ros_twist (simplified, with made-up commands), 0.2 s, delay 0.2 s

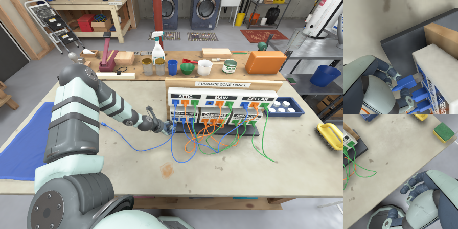R 463 -332 348, -19 79 -58, 58 -38 -72, 19, tips 14 17 91, 14 61 92, 5 36 62, -8 34 56. L 529 255 73, 84 -53 -10, 11 -2 99, 2, tips 14 -28 91, 15 -48 93, 5 -38 52, -9 -36 47. Base. Head 31 49. Camera 125 42 677, 56 34 -76, 52 -86 0

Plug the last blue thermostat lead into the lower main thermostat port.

right_twist: {linear: {x: 0.006, y: 0.000, z: -0.002}, angular: {x: 0.00, y: 0.00, z: 0.00}}
right_gripper: {position: 0.019}
right_thumb: {thumb_x: 0.000, thumb_y: 0.000, thumb_z: 0.000}
right_index: {index_x: 0.000, index_y: 0.000, index_z: 0.000}
right_middle: {middle_x: 0.000, middle_y: 0.000, middle_z: 0.000}
right_ring: {ring_x: 0.000, ring_y: 0.000, ring_z: 0.000}
left_twist: {linear: {x: 0.003, y: -0.001, z: -0.002}, angular: {x: 0.01, y: -0.01, z: -0.01}}
left_gripper: {position: 0.000}
left_thumb: {thumb_x: -0.006, thumb_y: 0.032, thumb_z: 0.025}
left_index: {index_x: -0.009, index_y: -0.027, index_z: 0.029}
left_middle: {middle_x: 0.000, middle_y: 0.000, middle_z: 0.000}
left_ring: {ring_x: 0.000, ring_y: 0.000, ring_z: 0.000}
cmd_vel: {linear: {x: 0.000, y: 0.000}, angular: {z: 0.00}}
head: {pan: 0.00, tilt: 0.00}
